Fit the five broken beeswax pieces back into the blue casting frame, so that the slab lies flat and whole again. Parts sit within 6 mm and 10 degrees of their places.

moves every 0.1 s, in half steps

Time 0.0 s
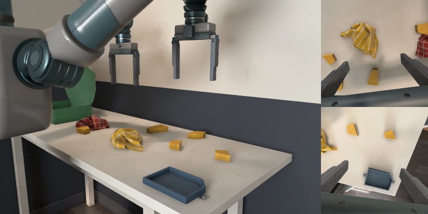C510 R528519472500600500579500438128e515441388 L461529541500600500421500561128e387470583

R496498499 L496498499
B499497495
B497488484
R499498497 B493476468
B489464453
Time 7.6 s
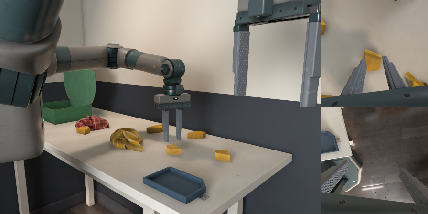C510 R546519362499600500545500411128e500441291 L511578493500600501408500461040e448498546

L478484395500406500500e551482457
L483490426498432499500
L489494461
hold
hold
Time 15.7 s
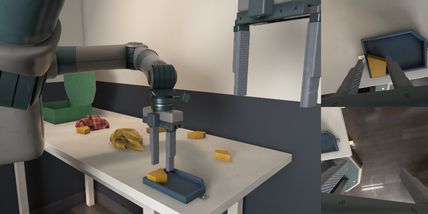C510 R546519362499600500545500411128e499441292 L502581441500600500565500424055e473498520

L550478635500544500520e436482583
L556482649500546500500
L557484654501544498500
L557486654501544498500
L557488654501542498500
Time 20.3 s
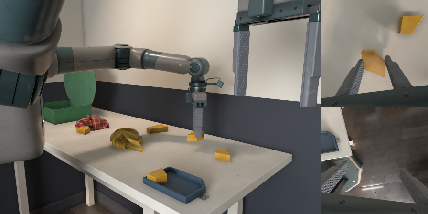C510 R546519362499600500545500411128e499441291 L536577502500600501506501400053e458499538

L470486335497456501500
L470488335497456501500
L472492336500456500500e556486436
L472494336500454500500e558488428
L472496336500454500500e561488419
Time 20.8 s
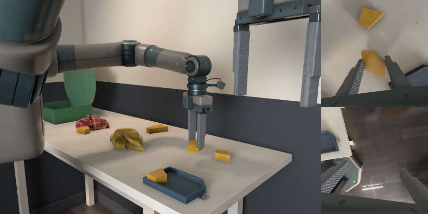C510 R546519362499600500545500411128e499441291 L530575468500600501538501408053e468495527

L471498338498452499500e557492417
L471500338498452499500
L470502342498450499500
L473506353498450499500
L475508373498452499500
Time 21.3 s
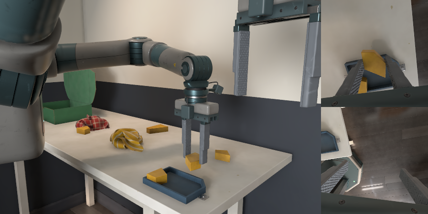C510 R546519362499600500545500411128e499441292 L525576435500600501568500427053e480494508

L481512406498460499500
L487514440497468501500
L493510469
L495504488500490500500
hold
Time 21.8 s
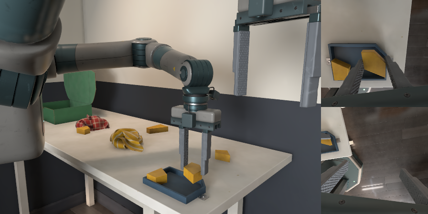C510 R546519362499600500545500411128e499441292 L523578424499600500580500440053e484495498

hold
hold
hold
L499506502498502499500
L499516504
L499526504
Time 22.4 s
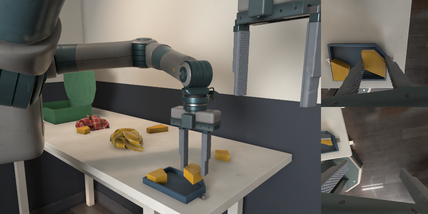C510 R546519362499600500545500411128e499441292 L523579424500600500580500440053e484496498

L497530503500502500500
L497530501
L498526499
L500520500
L502512501
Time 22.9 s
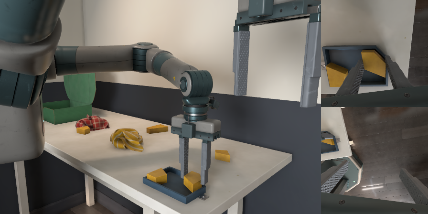C510 R546519362499600500545500411128e499441292 L523585424500600500579500439053e485500498

L502506501
L502502501
hold
L499500502
hold
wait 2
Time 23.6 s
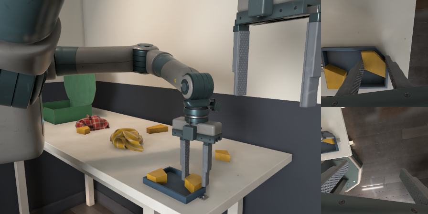C510 R546519362499600500545500411128e499441292 L524587424499600500579500439053e485501498

L497500501500500500510
L497500501500500500508
hold
hold
L498494499
L498482499
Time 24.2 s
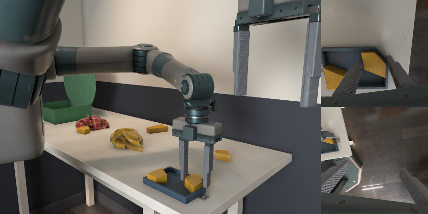C510 R546519362499600500545500411128e499441292 L524587424499600500579500439061e485501498

L494466505
L479458527
L462454555
L437458589500502500500
L419458613500504500520
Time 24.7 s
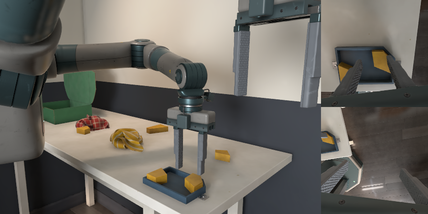C510 R546519362499600500545501411128e499441292 L519579431500600500579500439061e481496506

L406460628500506500500
L399464634e406468632
L397466635e394468630
L396468637499504502500
L394470637
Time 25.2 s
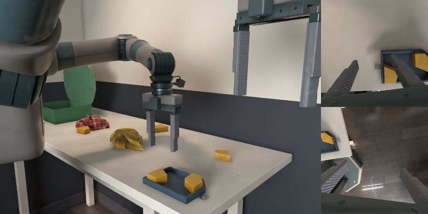C510 R546519362499600500545501411128e499441291 L499572459501600499577499436081e461489534

L393472636501504503500
L391474636
L389476633501504503500e342492595
L389478633e331494585
L387480632501504503500
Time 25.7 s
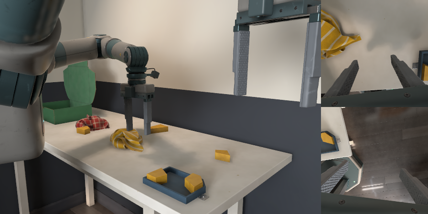C510 R546519362499600500545501411128e499441291 L477567487501600499575499434081e429487556

L387480632
L385482632502504501500
L384484629
L382488629501504503500e295530520
L382490629501504503500e296536503
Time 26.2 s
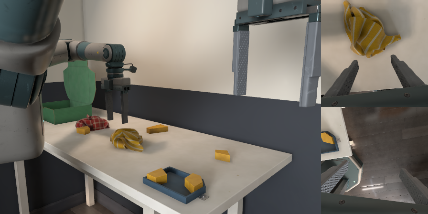C510 R546519362499600500545501411128e500441291 L454563514501600499574499433081e387492567

L382492629e303540487
L381496626
L379502626501504503500
L379508626
L378514623502504501500
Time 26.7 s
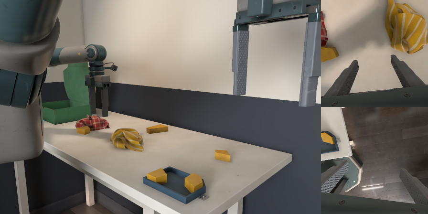C510 R546519362499600500545500411128e500441292 L430563540501600499572499431081e347502561

L378524621502504501500
L379536617502504501500e388546436
L393552603e410538445
L413564584502504501500e433530454
L441566555e461516471
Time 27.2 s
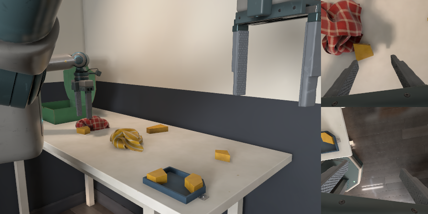C510 R546519362500600500545500411128e500441292 L407571563501600499570498429081e323511548

L465556531e480508483
L484536512e494504494
hold
L498504499502500501500
hold
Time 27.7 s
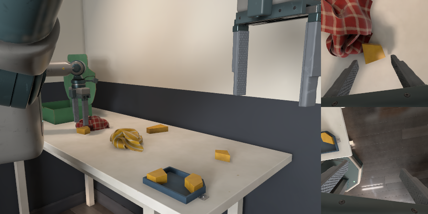C510 R546519362500600500545500411128e500441292 L403579567501600499570499428081e320512546

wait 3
L501498498
hold
hold
L501512496
L502524494
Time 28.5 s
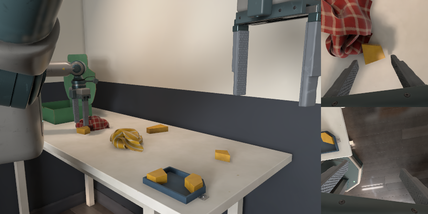C510 R546519362500600500545500411128e500441292 L403580567500600500570500428081e320512546

L500536494
L499538496
L499532496
L499522497
hold
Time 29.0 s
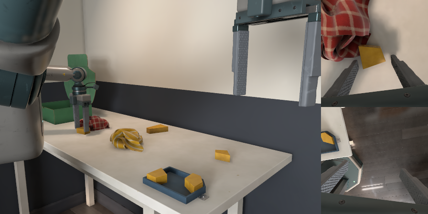C510 R546519362500600500545500411128e500441292 L403587566500600500570500428081e321512546

hold
hold
hold
L501498498500500500472
hold
hold
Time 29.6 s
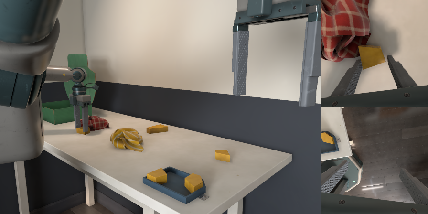C510 R546519362500600500545500411128e500441292 L403587566500600500570500428057e321512546

hold
L498500499
L498500499500500500494
L498488499
L499470497
L509442490502510501500
L522416476502528501500
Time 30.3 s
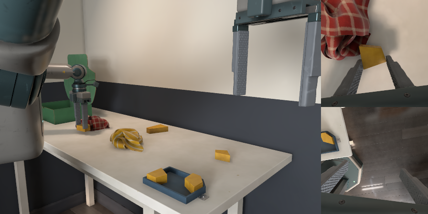C510 R546519363500600500545500411128e500441292 L404582566500600500568500426058e321511546

L548400454500552500500
L572398430500574500500
L595412410499588502500
L608432395499594502500
L615450387497594501500
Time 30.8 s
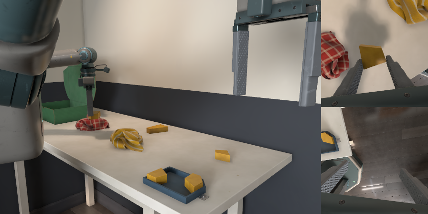C510 R546519362500600500545500411128e500441292 L421564550500600501519501402058e334506555

L617466381498592499500e645448558
L618478378498590499500e660442552
L617486375498588499500e673436542
L617492373498588499500
L617498373498588499500
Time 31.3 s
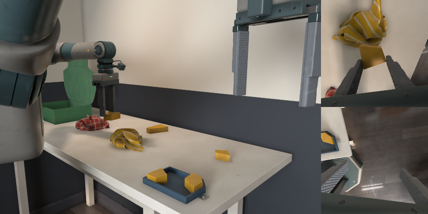C510 R546519362500600500545500411128e500441292 L443560528499600501461501408058e368494566

L615504373498586499500
L614508370498586499500e700468489
L612512369497584497500e698472470
L610516369497586497500
L608520368497586497500
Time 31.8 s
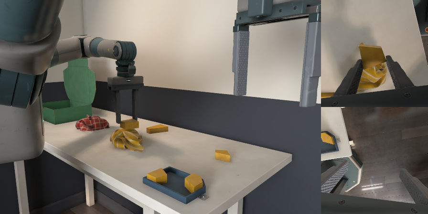C510 R546519362500600500545500411128e500441292 L469562499500600501412500453058e410487563

L607522366498586499500
L605524365498586499500e679508418
L605528365499588497500e667512408
L602530366499590497500e655520400
L601534366499592497500e642524395
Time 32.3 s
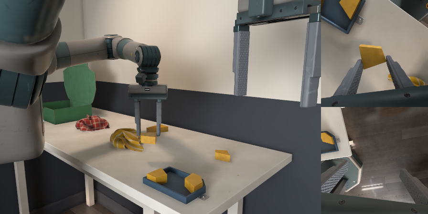C510 R546519362500600500545500411128e499441291 L491568471499600501401499515058e447488546

L596536369499594497500
L592538374499596497500
L579538387499594497500
L565534407499586497500
L544528434499570497500
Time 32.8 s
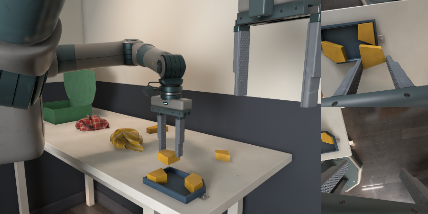C510 R546519362499600500545500411128e499441291 L509575447499600501432499573058e470495524

L527522460499550497500
L515514479498532499500
L505506491498516499500
L501502498
hold
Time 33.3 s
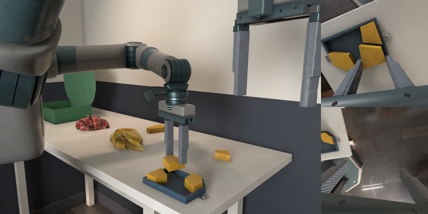C510 R546519362500600500545500411128e499441292 L511578443500600500447500585058e474498519

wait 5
L495498503
hold
hold
hold
hold
L498506499501500498500
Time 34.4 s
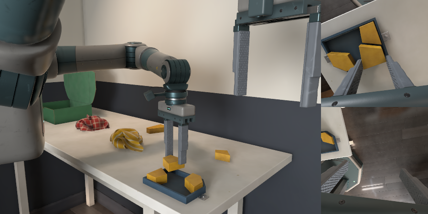C510 R546519362499600500545500411128e499441291 L511578444500600500447500585058e474498519

L498514499
L498524499
L497530501
L497530501
L497526503
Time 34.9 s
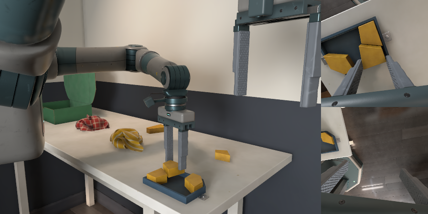C510 R546519362499600500545500411128e499441291 L511583444501600500447500585058e474501519

L497518503
L494512505
L494508505
L494504506
hold
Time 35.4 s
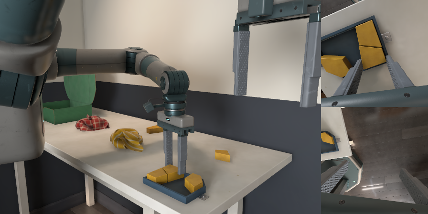C510 R546519362499600500545500411128e499441291 L511586444501600500447500585058e474503520

L497500503
hold
hold
L497500501501500498510
L497500501501500498509
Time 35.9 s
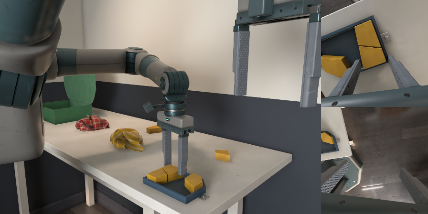C510 R546519362499600500545500411128e499441291 L511586445501600500447500585067e473503520

hold
hold
L498490499
L498476499e501482498
L510464509500492500500e497470503
L530458526500478500500e493470508
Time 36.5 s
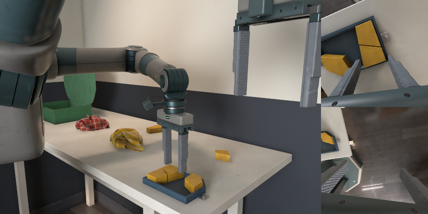C510 R546519362499600500545500411128e499441291 L511584445501600500446500584067e473501520

L555460551500462500500
L584464574500450500500
L604472591499444502503
L615480601500442500500
L619486602500440500500
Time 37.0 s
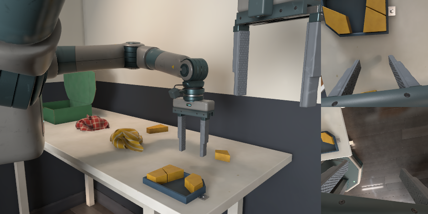C510 R546519362500600500545500411128e499441292 L528577459500600500421500562070e472498522

L621492603501440498500
L614496598501440498500
L602504590503442499500
L580510571503450499500
L556514549503460499500
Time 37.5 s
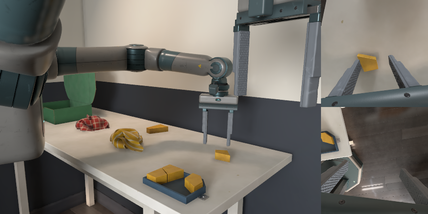C510 R546519362500600500545500411128e499441291 L550577478499600500404499527070e476500516

L531514529501474496500
hold
hold
hold
hold
